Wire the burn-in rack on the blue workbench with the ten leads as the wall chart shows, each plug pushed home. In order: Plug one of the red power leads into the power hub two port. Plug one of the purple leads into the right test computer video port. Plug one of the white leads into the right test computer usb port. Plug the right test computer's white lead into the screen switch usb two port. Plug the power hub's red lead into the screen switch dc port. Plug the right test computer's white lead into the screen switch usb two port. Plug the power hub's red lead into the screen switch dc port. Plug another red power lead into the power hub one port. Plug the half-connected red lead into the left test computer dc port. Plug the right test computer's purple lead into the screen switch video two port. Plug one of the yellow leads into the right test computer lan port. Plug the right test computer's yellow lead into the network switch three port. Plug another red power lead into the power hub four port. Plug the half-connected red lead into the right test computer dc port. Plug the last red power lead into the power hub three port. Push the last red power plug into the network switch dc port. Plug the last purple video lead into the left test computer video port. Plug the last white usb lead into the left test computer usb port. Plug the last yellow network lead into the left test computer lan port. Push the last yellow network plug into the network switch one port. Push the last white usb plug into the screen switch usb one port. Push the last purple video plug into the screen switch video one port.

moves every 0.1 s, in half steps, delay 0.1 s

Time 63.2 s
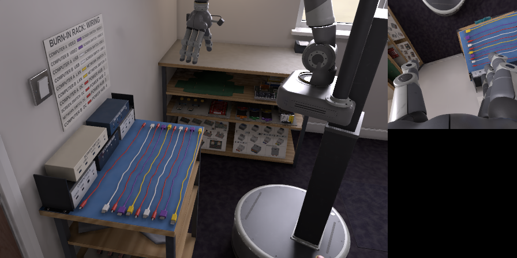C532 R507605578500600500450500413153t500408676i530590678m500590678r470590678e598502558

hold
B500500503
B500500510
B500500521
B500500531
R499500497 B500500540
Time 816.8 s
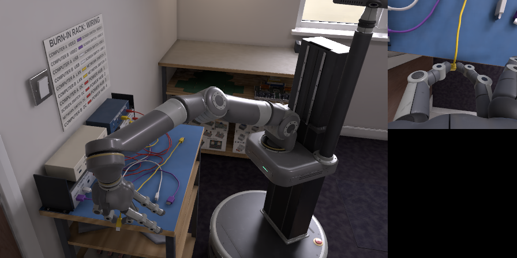C532 R449676412498599514600503491008t500485674i530623658m500516678r470626655e514612477

R492404529468524500500
R491412539470538501500
R487426546472550501500
R486446550476558503500
R485464552480560504500e513460587
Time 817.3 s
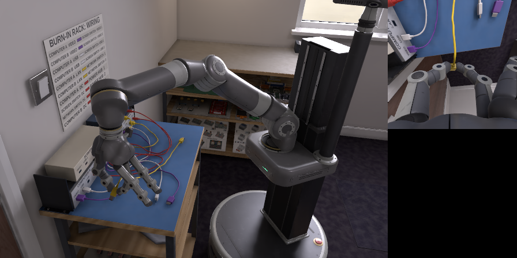C532 R446655422495599490588500453008t500485674i530623658m500516678r470626655e516595502

R486480550484560503500e515468577
R485492552487560502500
R486500550488558504500
R486506550489558507500
R489512547487556513500
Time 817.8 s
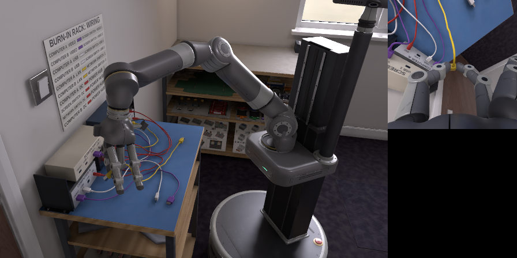C532 R441653437479596484544494410008t500485674i530623658m500516678r470626655e522586519

R490520543487552521500
R494528538487546527500e553458537
R496536530489542532500e560454509
R496538526493536534500e568450474
R497536520496530532500e567456451
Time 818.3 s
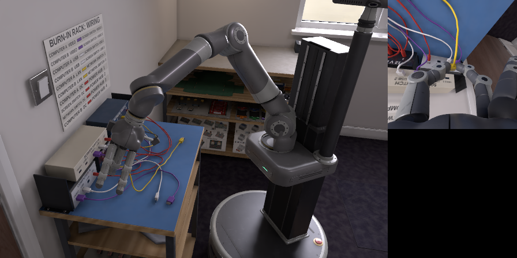C532 R438661446451586488509491401008t500485674i530623658m500516678r470626655e537573523

R493540521496526530500e547470446
R485546520499522529500
R478550516503518524500
R472550508505510516500
R469546504505504510500
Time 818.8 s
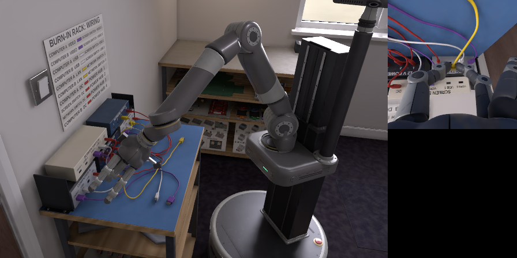C532 R433673450432573499491490401008t500485674i530623658m500516678r470626655e540572511

R471540505504502506500
R476530503
R487514500503498503500
hold
hold
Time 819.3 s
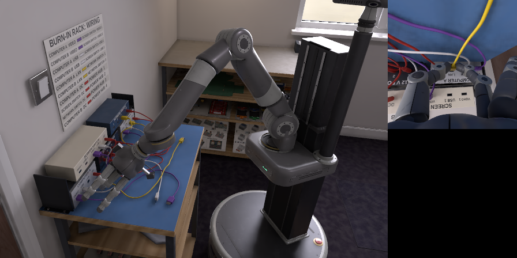C532 R429680451430571501491493401008t500485674i530623658m500516678r470626655e535575508

R499500502
hold
hold
R494502500499502497500
R488502498499504496500
R485504499499504496500
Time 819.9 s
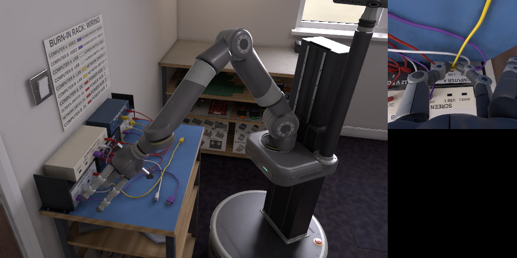C532 R427680451431572502490492401008t500485674i530623658m500516678r470626655e534576508

R488502498499504497500
hold
R498500499
hold
hold
hold
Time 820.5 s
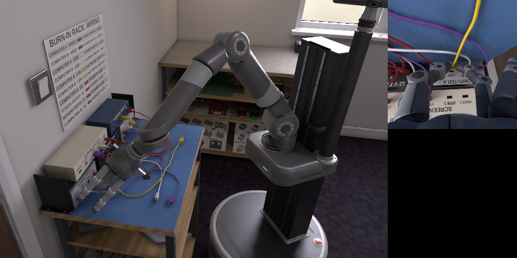C532 R426681451432573503488492401008t500485674i530623658m500516678r470626655e532577508

R497500501499502504500
R493500502498502506500
R491498501
R489498501499500502500
R489500501
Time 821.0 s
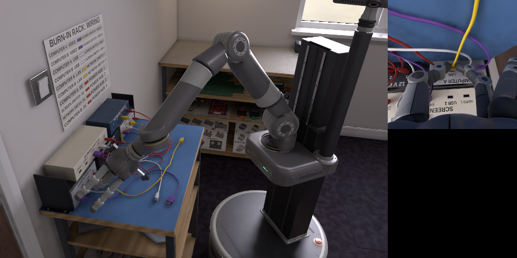C532 R424681451430571503487491401008t500485674i530623658m500516678r470626655e532578507

R489500501
hold
hold
hold
R491500501
R484502503
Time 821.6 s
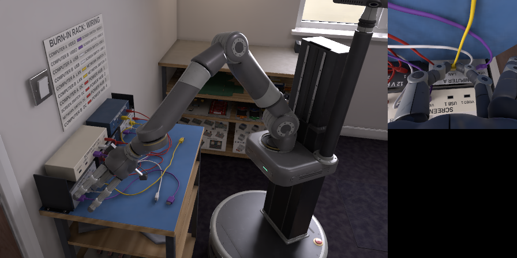C532 R423681452430571503487491401007t500486674i530623658m500516678r470626655e531578507

R480502504
R480502504
R475502504
R471504505
hold
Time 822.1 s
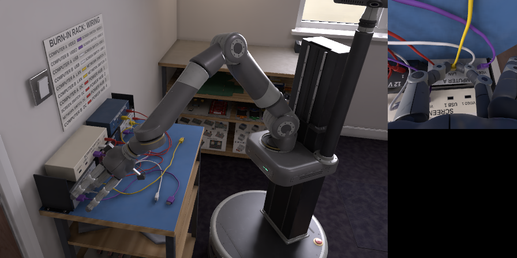C532 R420681452430571502487491401007t500486674i530623658m500516678r470626655e529580508

hold
R487504502
R493502502
R500500500
R504500499
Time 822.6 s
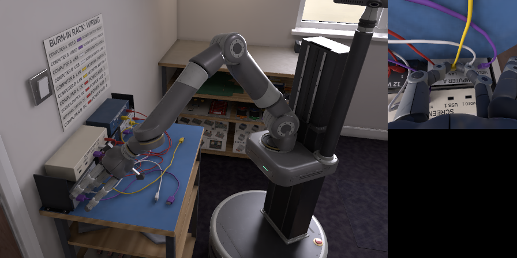C532 R420681452430571502487491401007t500486674i530623658m500516678r470626655e530579508

R504500499
hold
hold
Rt500491502i500502498m500497498r500499501
Rt500489503m500506500
Rt500489503
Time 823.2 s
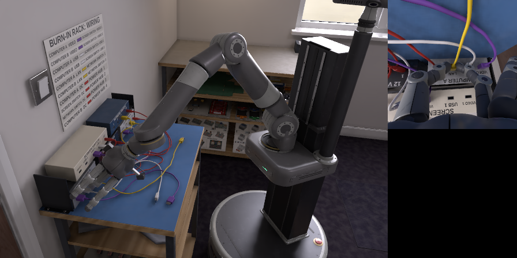C532 R420681452429571502487491401011t500483674i530623658m500516678r470625656e530579507

Rt500491503m500507501
R508494503t500492502
R517480499m500506502
R533464496t500494501m500503501
R551454492m500498500
